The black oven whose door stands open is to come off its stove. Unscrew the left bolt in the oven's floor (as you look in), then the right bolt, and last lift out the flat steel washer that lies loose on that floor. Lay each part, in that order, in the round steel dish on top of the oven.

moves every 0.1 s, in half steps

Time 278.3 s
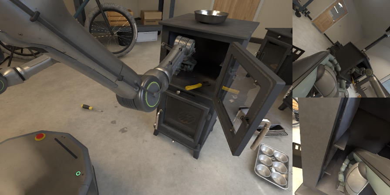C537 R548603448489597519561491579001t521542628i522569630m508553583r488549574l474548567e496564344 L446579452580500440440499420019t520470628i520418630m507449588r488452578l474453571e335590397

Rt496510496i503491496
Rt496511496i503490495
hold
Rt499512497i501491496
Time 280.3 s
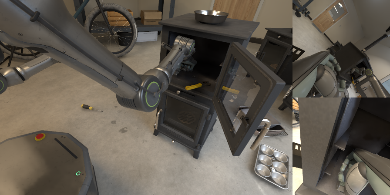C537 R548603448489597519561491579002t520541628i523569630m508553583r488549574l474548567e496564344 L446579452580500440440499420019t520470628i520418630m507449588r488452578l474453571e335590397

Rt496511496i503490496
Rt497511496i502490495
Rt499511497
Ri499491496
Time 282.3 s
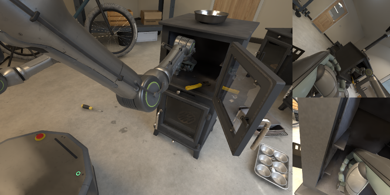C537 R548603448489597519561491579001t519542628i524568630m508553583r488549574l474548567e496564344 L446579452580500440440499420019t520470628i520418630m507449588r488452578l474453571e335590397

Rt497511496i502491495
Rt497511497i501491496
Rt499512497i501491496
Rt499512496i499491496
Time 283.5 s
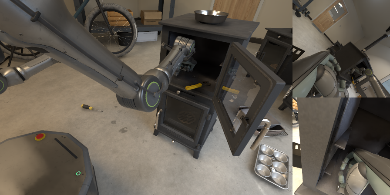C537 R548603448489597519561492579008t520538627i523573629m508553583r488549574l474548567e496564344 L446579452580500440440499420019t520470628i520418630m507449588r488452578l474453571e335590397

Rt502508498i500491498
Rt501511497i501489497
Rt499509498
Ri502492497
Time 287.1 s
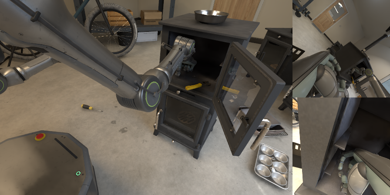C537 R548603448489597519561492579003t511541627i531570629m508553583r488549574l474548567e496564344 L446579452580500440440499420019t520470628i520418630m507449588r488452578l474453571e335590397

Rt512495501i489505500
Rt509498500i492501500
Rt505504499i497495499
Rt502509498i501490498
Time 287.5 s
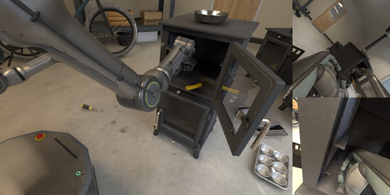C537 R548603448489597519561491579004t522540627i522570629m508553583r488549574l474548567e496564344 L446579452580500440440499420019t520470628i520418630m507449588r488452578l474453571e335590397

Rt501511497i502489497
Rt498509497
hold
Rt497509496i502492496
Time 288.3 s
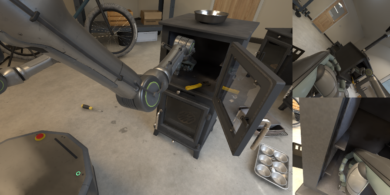C537 R548603448489597519561491579000t516543628i527566630m508553583r488549574l474548567e496564344 L446579452580500440440499420019t520470628i520418630m507449588r488452578l474453571e335590397

Rt499511497i501491496
hold
Rt495502499i503501499
Rt494498499i504505500
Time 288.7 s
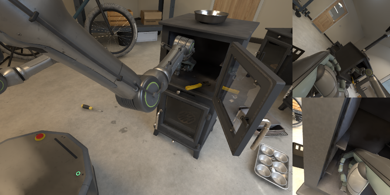C537 R547603448489597519561491579000t512545628i531563628m508553583r488549574l474548567e495565344 L446579452580500440440499420019t520470628i520418630m507449588r488452578l474453571e335590397

Ri504506501
Rt500495500i499506501
Rt507494501i494506500
Rt511494501i489505500
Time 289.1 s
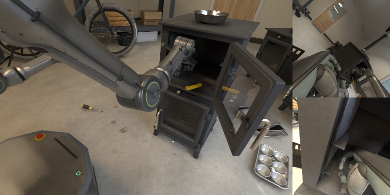C537 R548603448489597519561491579005t513540628i529572629m508553583r488549574l474548567e496564344 L446579452580500440440499420019t520470628i520418630m507449588r488452578l474453571e335590397

Rt511497501i491502500
Rt506501499i495498499
Rt503507498i500492498
Rt501511497i501489497
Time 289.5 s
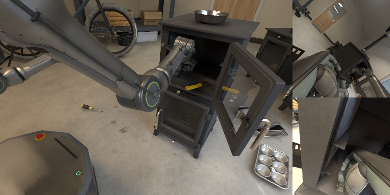C537 R548603448489597519561491579002t522541627i522569628m508553583r488549574l474548567e496564344 L446579452580500440440499420019t520470628i520418630m507449588r488452578l474453571e335590397

Rt499510497i501491497
Ri501492497
Rt498509496i502492496
Rt498509496i503491496
Rt497510496i504491496
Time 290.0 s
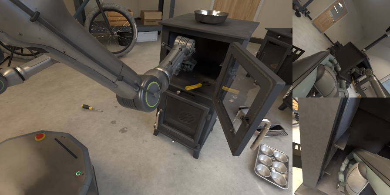C537 R548603448489597519561491579001t520542628i524568630m508553583r488549574l474548567e496564344 L446579452580500440440499420019t520470628i520418630m507449588r488452578l474453571e335590397

Rt497510497i503490496
Rt497511497i502491496
Rt497511497i500491496
Rt498512496
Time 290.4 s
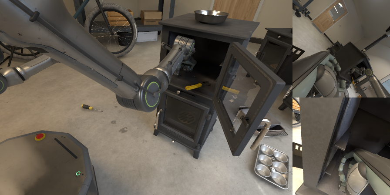C537 R548603448489597519561491579000t515543629i529565630m508553583r488549574l474548567e496564344 L446579452580500440440499420019t520470628i520418630m507449588r488452578l474453571e335590397

Rt495503499i502499499
Rt494501499i504502500
Rt494499499i504504500
Rt498497500i502505500
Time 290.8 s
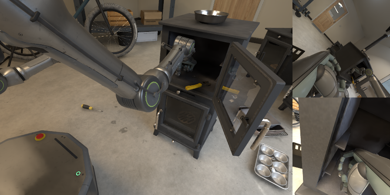C537 R548603448489597519561491579000t509544627i533567629m508553583r488549574l474548567e496564344 L446579452580500440440499420019t520470628i520418630m507449588r488452578l474453571e335590397

Rt504494501i496506500
Rt510494501i491505500
Rt512495500i489504500
Rt508499500i493500500
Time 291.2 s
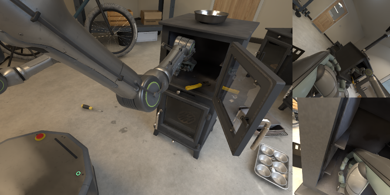C537 R548603448489597519561492579007t520538628i523573629m508553583r488549574l474548567e496564344 L446579452580500440440499420019t520470628i520418630m507449588r488452578l474453571e335590397

Rt504505499i498494499
Rt501510497i501490497
Rt501511497i502489497
Rt499510497i501491497
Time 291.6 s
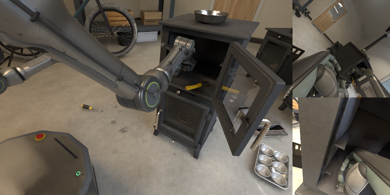C537 R548603448489597519561491579004t521540629i522569630m508553583r488549574l474548567e496564344 L446579452580500440440499420019t520470628i520418630m507449588r488452578l474453571e335590397

Rt498510496
Rt498511495i502491495
Rt497512495i503491495
Ri504491495
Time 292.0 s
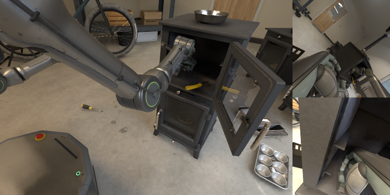C537 R548603448489597519561491579001t518542628i524568630m508553583r488549574l474548567e496564344 L446579452580500440440499420019t520470628i520418630m507449588r488452578l474453571e335590397

Rt498513496i503490496
Rt499511497
Rt500511497i500491496
hold
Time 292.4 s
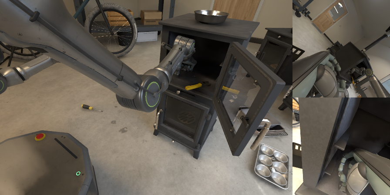C537 R548603448489597519561491579000t514544629i530565630m508553583r488549574l474548567e496564344 L446579452580500440440499420019t520470628i520418630m507449588r488452578l474453571e335590397

Rt494501499i503500499
Rt494499499i504505500
Rt495497500
Rt502495500i499506500
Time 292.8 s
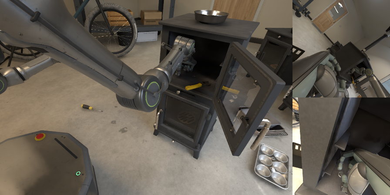C537 R548603448489597519561491579000t509543627i533568629m508553583r488549574l474548567e496564344 L446579452580500440440499420019t520470628i520418630m507449588r488452578l474453571e335590397

Rt508494501i492506500
Rt512494501i489505500
Rt510497500i491502500
Rt505502499i496496499
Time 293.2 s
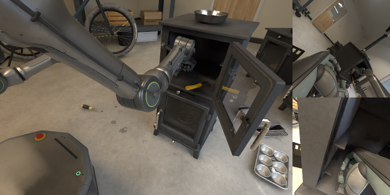C537 R548603448489597519561492579008t521538628i522573629m508553583r488549574l474548567e496564344 L446579452580500440440499420019t520470628i520418630m507449588r488452578l474453571e335590397

Rt502508498i500491498
Rt501511497i502489497
Rt499509497
Rt498509497i501492496
Ri502492496
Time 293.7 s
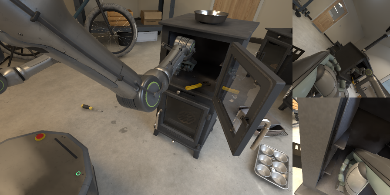C537 R548603448489597519561491579001t521541628i522569629m508553583r488549574l474548567e496564344 L446579452580500440440499420019t520470628i520418630m507449588r488452578l474453571e335590397

Rt497509497i503491496
Rt497510497
Rt497511497i503491496
Rt497511496i501491496
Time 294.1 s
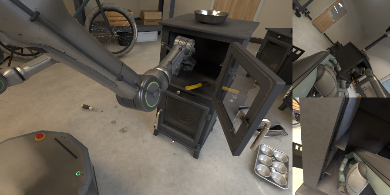C537 R548603448489597519561491579000t518542628i526567629m508553583r488549574l474548567e496564344 L446579452580500440440499420019t520470628i520418630m507449588r488452578l474453571e335590397

Rt498511496i501491496
Rt498512496i499491496
Rt495503500i503500500
Rt493500499i503504500
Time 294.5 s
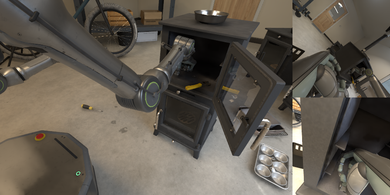C537 R547603448489597519561492579000t513544629i531563629m508553583r488549574l474548567e496564344 L446579452580500440440499420019t520470628i520418630m507449588r488452578l474453571e335590397

Rt494499499i503505500
Rt499496500i501505500
Rt506494501i495505500
Rt511493501i490505500
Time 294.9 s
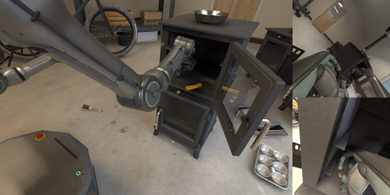C537 R548603448489597519561491579002t511542627i532570629m508553583r488549574l474548567e496564344 L446579452580500440440499420019t520470628i520418630m507449588r488452578l474453571e335590397

Rt511495501i489504500
Rt507500500i494499500
Rt503506498i499493498
Rt501511497i501489497
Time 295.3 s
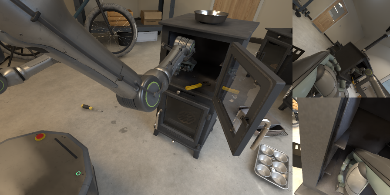C537 R548603448489597519561492579005t522539628i522570629m508553583r488549574l474548567e496564344 L446579452580500440440499420019t520470628i520418630m507449588r488452578l474453571e335590397

Rt499511497i502490497
hold
Rt498511496
Rt498511495
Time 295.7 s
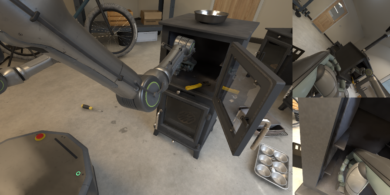C537 R548603448489597519561491579003t520540629i523568630m508553583r488549574l474548567e496564344 L446579452580500440440499420019t520470628i520418630m507449588r488452578l474453571e335590397

Rt498512495i503491495
Rt498512495
Rt498513496i502491496
Rt499513496i501491496
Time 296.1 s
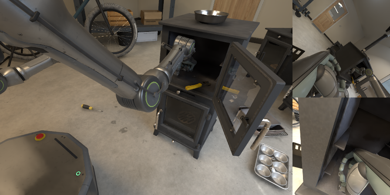C537 R548603448489597519561492579000t516543628i527567629m508553583r488549574l474548567e496564344 L446579452580500440440499420019t520470628i520418630m507449588r488452578l474453571e335590397

Ri500491496
Rt496503499i503498499
Rt494501499i503501500
Rt494499500i504505501
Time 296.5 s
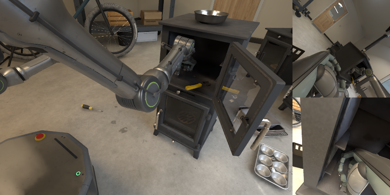C537 R548603448489597519561491579000t512544628i531564629m508553583r488549574l474548567e496564344 L446579452580500440440499420019t520470628i520418630m507449588r488452578l474453571e335590397

Rt497497500i502505501
Rt503494501i497506500
Rt509494500i492506499
Rt512494501i489504500
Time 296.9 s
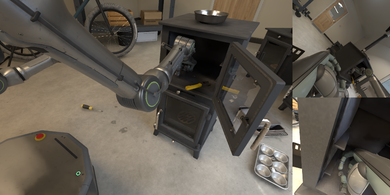C537 R548603448489597519561491579004t513540627i529571629m508553583r488549574l474548567e496564344 L446579452580500440440499420019t520470628i520418630m507449588r488452578l474453571e335590397

Rt509498500i492501500
Rt505504499i497495499
Rt501509497i500490497
Rt501511497i502489497
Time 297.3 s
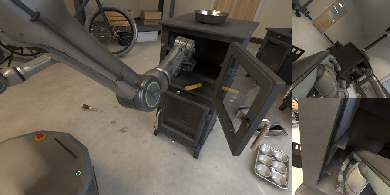C537 R548603448489597519561492579004t522539628i522569629m508553583r488549574l474548567e496564344 L446579452580500440440499420019t520470628i520418630m507449588r488452578l474453571e335590397

Rt499510497
Rt498511496i502491496
hold
Rt497511495i502491495
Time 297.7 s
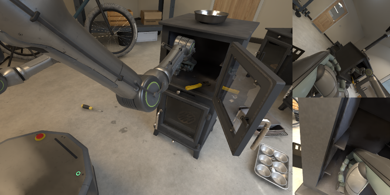C537 R548603448489597519561491579003t520540629i523569630m508553583r488549574l474548567e496564344 L446579452580500440440499420019t520470628i520418630m507449588r488452578l474453571e335590397

Rt497512495i503491495
Rt497513496i503490496
Rt498513496i502490496
Rt499513496i500490495
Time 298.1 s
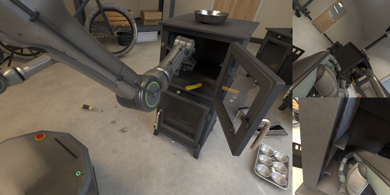C537 R548603448489597519561492579000t514541629i528566630m508553583r488549574l474548567e496564344 L446579452580500440440499420019t520470628i520418630m507449588r488452578l474453571e335590397

Rt501513496
Rt501509497i500495497
Rt497504498i502500499
Rt494501499i504504500
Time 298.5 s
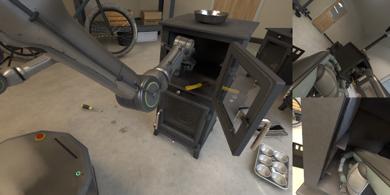C537 R547603448489597519561492579000t512542629i530563628m508553583r488549574l474548567e496565344 L446579452580500440440499420019t520470628i520418630m507449588r488452578l474453571e335590397

Rt495500499
Rt501496500i499506501
Rt508494500i494506500
Rt511495500i490505500
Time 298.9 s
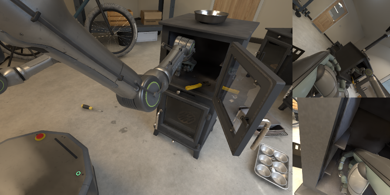C537 R548603448489597519561491579004t511540628i530570629m508553583r488549574l474548567e496564344 L446579452580500440440499420019t520470628i520418630m507449588r488452578l474453571e335590397

Rt499500500i501500500
Rt500501500i499500500m500499502r500500501
Rt504499500i495502500m499499505r500500502l501498503
Rr500500502l501498504
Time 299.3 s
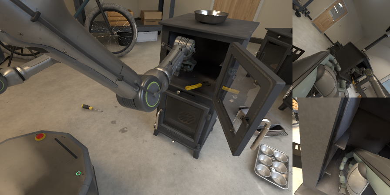C537 R548603448489597519561491579006t516539628i525573629m508552586r488549575l474548568e496564344 L446579452580500440440499420019t520470628i520418630m507449588r488452578l474453571e335590397

Rt505498500r500500502
Rm500500501r500500502
R501496498r500499502
hold
hold
